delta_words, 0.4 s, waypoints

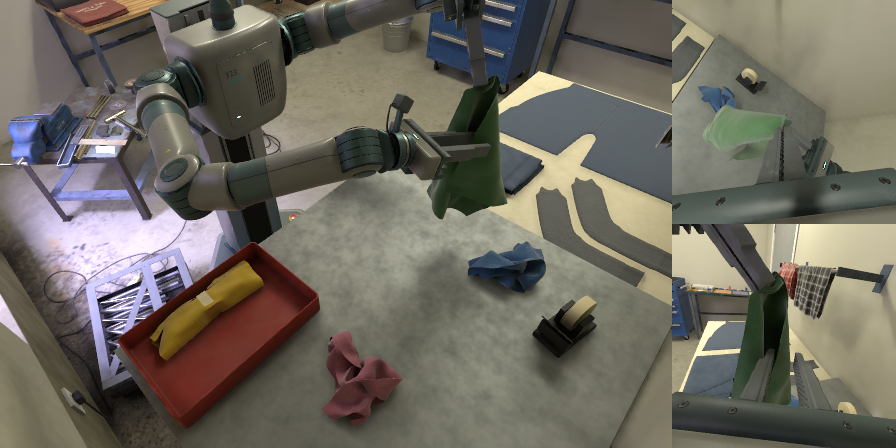R 241 514 673, 87 28 40, 42 0 -91, 32. L 242 408 724, 12 71 -70, -22 -67 -71, 2. Base. Camera 887, -4 73 68, 100 5 0

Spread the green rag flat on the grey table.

R right 14 down 13 away 8 tipaway 0 L right 0 tipaway 1 close 2 B501500500
